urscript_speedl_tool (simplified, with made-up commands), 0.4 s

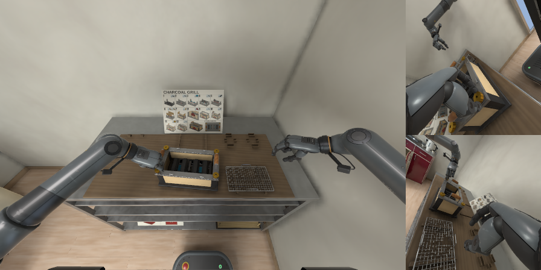R 327 465 341, -26 95 15, -82 -30 49, 21, tips 17 21 124, 26 72 125, 6 44 74, -13 40 66. L -205 536 325, 8 97 25, -99 5 13, 10, tips 17 -28 123, 25 -65 125, 6 -45 63, -14 -43 57. Base. Head 0 45. Camera 694, 0 71 71, 100 0 0

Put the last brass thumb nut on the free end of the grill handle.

right: speedl(in_tool([0.000, 0.000, 0.000, 0.00, 0.00, 0.00]), a=5)
right: rq_move(202)
right: set_thumb([0.000, 0.000, 0.000])
right: set_index([0.000, 0.000, 0.000])
right: set_middle([0.000, 0.000, 0.000])
right: set_ring([0.000, 0.000, 0.000])
left: speedl(in_tool([0.000, 0.000, 0.000, 0.00, 0.00, 0.00]), a=5)
left: rq_move(205)
left: set_thumb([-0.005, 0.031, 0.004])
left: set_index([0.002, -0.031, 0.005])
left: set_middle([0.000, 0.000, 0.000])
left: set_ring([0.000, 0.000, 0.000])
set_base([0.000, 0.000, 0.000])
set_head([0.00, 0.00])
